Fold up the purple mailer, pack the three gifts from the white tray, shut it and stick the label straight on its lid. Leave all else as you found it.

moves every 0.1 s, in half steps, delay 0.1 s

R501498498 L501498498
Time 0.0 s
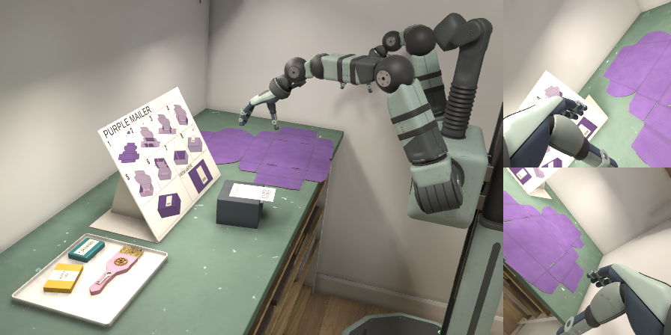C524 R601622706501600500405501532081t513490603i518589604m503590605r489590602e629565640 L515627614500600500595500468081t513510603i518411604m503411605r489410602e590571555

Rm500499500
Ri498500500m500484499r500491501
Ri496500500m500463488r500464495
Ri496500500m501453468r502447473
Ri497500500m502465463r502458456
Rm501485474r502482464
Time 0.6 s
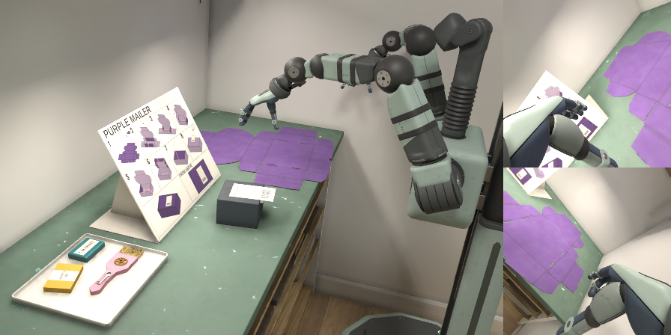C524 R601622706501600500405501532061t513490603i513589604m505538572r491534568e629565640 L515627614500600500595500468081t513510603i518411604m503411605r489410602e590571555

Rr501497482
Rm500499495r500499494
Rm500500496r500500496
Lm500501500
Li498500500m500516499r500509501
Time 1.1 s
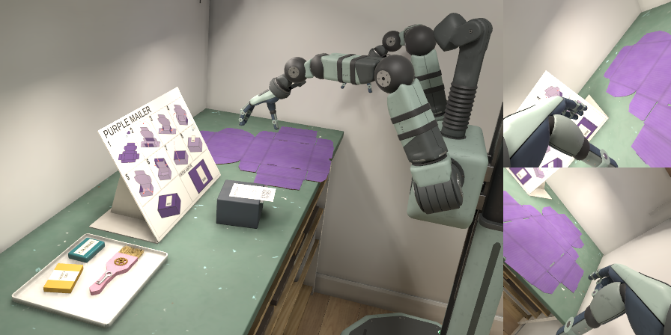C524 R601622706501600500405501532061t513489603i513589604m505536563r491534556e629565640 L515627614500600500595500468081t513510603i518411604m503412605r489410602e590571555

Rr500500499 Li496500500m500537488r500536496
Li496500500m501546468r502553473
Li497500500m502534463r502543457
Lr502519463
hold
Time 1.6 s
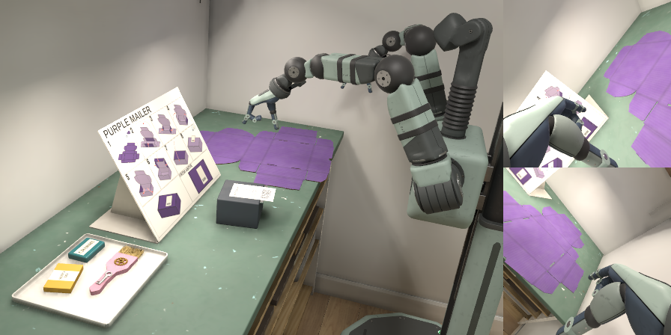C524 R601622706501600500405501532061t513489603i513589604m505537563r491534556e629565640 L515627614500600500595500468061t513510603i513411604m505463567r491467561e590571555

Lm500501494r500501494
Lr500500496
R477512500504496499500t500504501i500497501e493502498 L501498498t500497501i500503501
R441532504509492495500t500505501i500496501e472512497 L501494498t500493501i500507501
R418544504512488492500t500504501 Lt500491499i500509498
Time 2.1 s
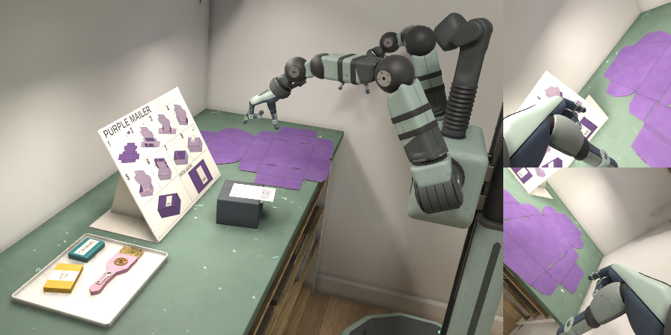C524 R595625707502600503404501529056t513493604i513586605m505536563r491534556e627566640 L515627614500600500595500468056t513507604i513415605m505464563r491467556e590571555

R409546502514486492500t500505500i500495500 Lt500490494i500510493
R413546499514482492500t500506497i500494497 Lt500489489i500509489
R415544494512480492500i500494495 Lt500490488i500509489
R415544486511476493500t500505494i500495494 Lt500492499i500508498m500500499r500499499
R416544480509472493500t500504495i500496494 Lt500500498i500499499
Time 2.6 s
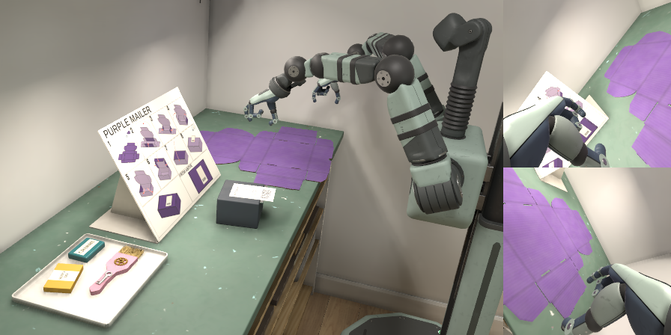C524 R568640706509598516401508509042t513502600i513576599m505536563r491534556e612575640 L515627614500600500595500468030t513490595i513432594m505463562r491466555e591571555

R415546476505468496500t500505494i500496494 Lt500499497i500500498
R418546473502468499500t500505493i500496494 Lt500493498i501507497m500500499r500500499
R424548471499468502500t500505494i500496495 Lt500502499i500499498m500500501r500501500
R424550471497468505500t500504496i500495497 Lt500500499i500500499m500500501
R443538481497476505500t500505498i500495499 Lt500502498i500497500r500500501
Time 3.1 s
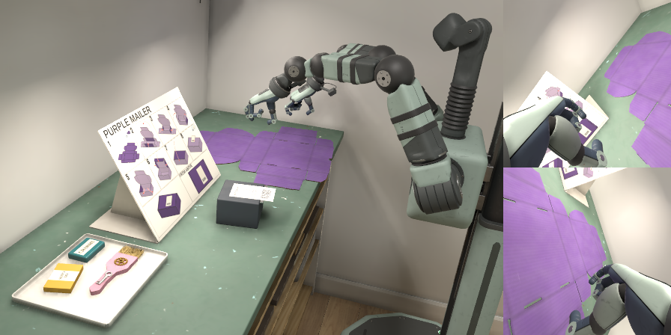C524 R548652700504598518402508481031t513509592i513569592m505536563r491534556e603584647 L515627614500600500595500468029t513490592i513432591m505464562r491466555e591571555

R477516492 Li500499500
R499500496t500503499i500495500
Rt500505500i500495500
Ri501495500
Ri501495500
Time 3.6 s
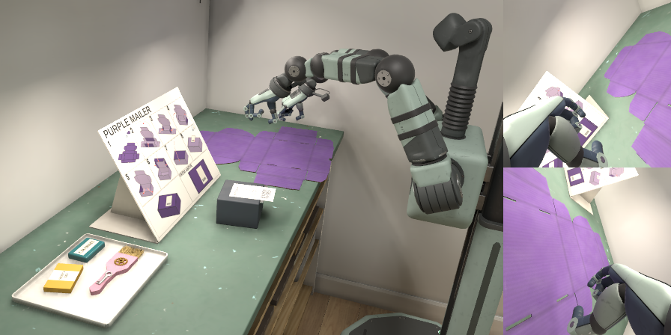C524 R544654699502598518403506477021t513515591i514562592m505536563r491534556e602586649 L515626614500600500595500468030t513490591i513431592m505463563r491466556e591571555

Rt501502500i501495500
R501498498i501495500 L501498496
Rt500503500i500495500 L503498495
Rt500504500i500495500
Rt500505500i500495500
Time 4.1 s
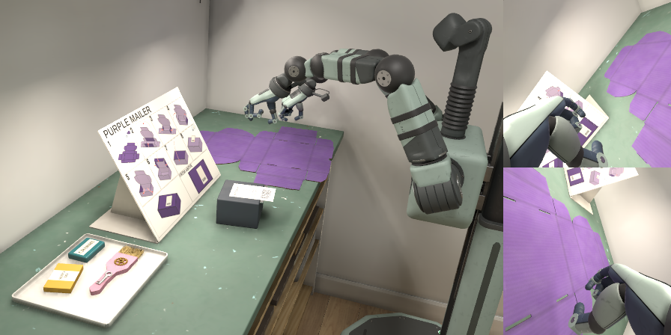C524 R544654699502598518403506477013t514519591i515554592m505536562r491534556e602586649 L515627614500600500595500468030t513490591i513431592m505463563r491466556e591571555

Ri501495500
Rt501504500i501495500
Rt501504500i501494500
R501496498t500504500i500494500 L501496498
R501488498t500504499i500494499e494498502 L501490498e497494503
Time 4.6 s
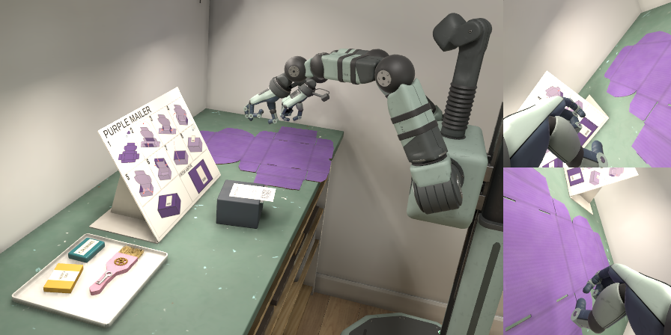C524 R544654699502598518403506477002t515526591i516545592m505536562r491534556e602586649 L515626614500600500595500468030t513490591i513431592m505463563r491466556e591571555

R501478498t500504499e494486502 L501480498e496482501
R501470498t500504499e497474503 L501470498e494472502
R503460497t500504500e499466504 L501460498e497466503
R503452497t500504500i500499500e501462504 L501452498e499462502
R501450498t500504500e501460504 L503450497e499462502
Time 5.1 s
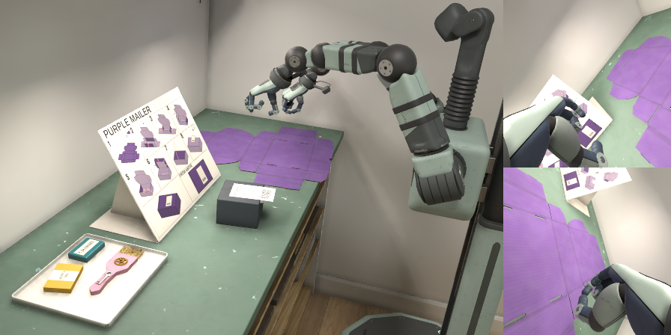C524 R544645698502598518403506477000t515531591i516543592m505536562r491534556e602578648 L515617614500600500595500468030t513490591i513431592m505463563r491466556e591563555

R501452498t500505500e501462504 L501452498e497462503
R501458498t500505500e497464505 L501460498e497464503
R501460498t501503498i501495497m500500499e497464505 L501464498e497464503
R501458498i501496498m500500498r500500498e499464504 L501460498e496462501
R501460498m500500497e497464505 L501460498e496462501
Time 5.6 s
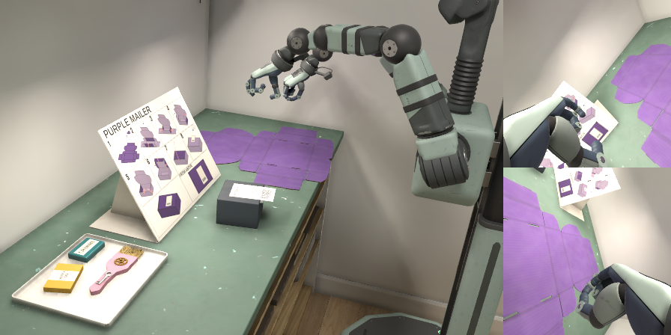C524 R544632699502598518403506477000t515534590i516542592m505536561r491534554e602566648 L515604614500600500595500468030t513490591i513431592m505463563r491466556e591551555

R501458498r500500497e497462505 L501458498e496462501
R501458498t500502499m500500498e499462504 L501458498e497462503
R501456498m500500498r500501498e499462504 L503456497e497462503
R501458498i500498498e497464503 L503458497e496462501
R503458497e497464503 L501460498e494462502
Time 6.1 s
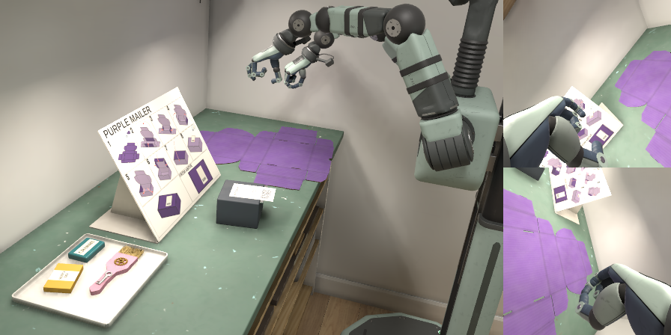C524 R544621699502598518403506477000t514533590i516542591m505536558r491535551e602555648 L515593614500600500595500468030t513490591i513431592m505463563r491466556e591540555

R503460497r500500499e499464504 L501462496e495464504
R501458498t500502499e499464504 L501460498e497464503
R501460498e497464505 L501460498e497464503
R501458498e499462504 L501458498e497462503
R501458498i501499499e499462504 L503458497e496462501
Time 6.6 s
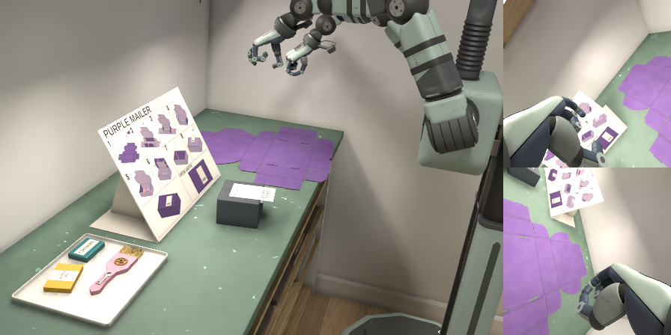C524 R544611699502598518403506477000t514533590i516542591m505536558r491535551e602544649 L515583614500600500595500468030t513490591i513431592m505463563r491466556e591529555

R503458497e497464503 L503458497e496462501
R503462497t500501499e497466503 L501462496e494464502
R501468498i500498499e495468504 L501470496e492464502
R501478498e495476504 L501480498e492472502
hold
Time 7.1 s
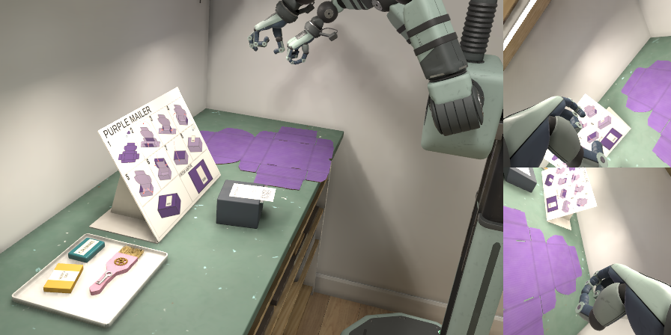C524 R544602699502598518403506477000t514533590i517543591m505536558r491535551e602534648 L515574614500600500595500468030t513490591i513431592m505463563r491466556e591519555

hold
hold
hold
hold
Rt501502499 L503496497
B501494502
